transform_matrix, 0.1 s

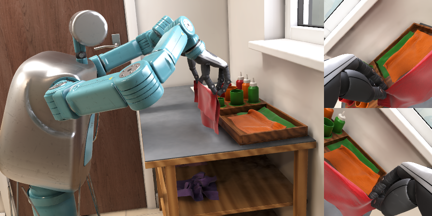R 612 -196 172, 0 0 -100, 100 8 0, 0, tips 12 45 122, 22 51 124, 4 56 125. L 596 -6 172, 1 0 -100, -100 -8 -1, 0, tips 14 -45 125, 23 -54 125, 4 -52 126. Base. Camera 364 -1254 442, 7 96 -28, 99 -10 -9
right matrix: -0.078 0.997 -0.002 0.612 0.997 0.078 0.001 -0.196 0.001 -0.002 -1.000 0.172; gripper: 0.000; thumb: 0.012 0.045 0.122; index: 0.022 0.051 0.124; middle: 0.004 0.056 0.125
left matrix: 0.080 -0.997 0.006 0.596 -0.997 -0.080 0.004 -0.006 -0.004 -0.007 -1.000 0.172; gripper: 0.000; thumb: 0.014 -0.045 0.125; index: 0.023 -0.054 0.125; middle: 0.004 -0.052 0.126
base: 0.000 0.000 0.000

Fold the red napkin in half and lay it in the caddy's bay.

right matrix: -0.078 0.997 -0.002 0.612 0.997 0.078 -0.001 -0.196 -0.001 -0.002 -1.000 0.173; thumb: 0.019 0.071 0.109; index: 0.019 0.033 0.115; middle: 0.005 0.044 0.119
left matrix: 0.078 -0.997 0.008 0.596 -0.997 -0.078 0.002 -0.006 -0.001 -0.008 -1.000 0.172; thumb: 0.019 -0.079 0.107; index: 0.019 -0.035 0.116; middle: 0.005 -0.040 0.119
base: 0.003 -0.001 -0.029
